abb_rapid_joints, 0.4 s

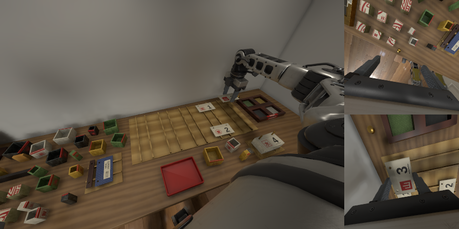R joints 56 72 -57 60 -99 85 -90, 419 -592 78, 0 0 -100, -97 25 -1, 57. L joints 89 85 -89 134 90 -90 49, 300 312 154, 0 0 -100, 0 -100 0, 110. Torso joints 410. Base. Head -31 45. Camera 110 -42 486, 60 -36 -71, -52 -86 0
T_ROB_R: MoveAbsJ [55.8,72.1,-56.6,60.3,-99.0,85.2,-89.8], vmax, fine, tool0;
T_ROB_R: g_MoveTo 57.4;
T_ROB_L: MoveAbsJ [89.1,84.9,-89.4,134.1,89.7,-89.8,49.2], vmax, fine, tool0;
T_ROB_L: g_MoveTo 110.0;
Set_torso [410.2];
Set_base [0.0,0.0,0.0];
Set_head [-31.1,45.1];

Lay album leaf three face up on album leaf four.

T_ROB_R: MoveAbsJ [44.1,94.4,-59.2,87.2,-86.2,75.2,-83.0], vmax, fine, tool0;
T_ROB_R: g_MoveTo 54.4;
Set_base [-0.1,0.0,0.0];
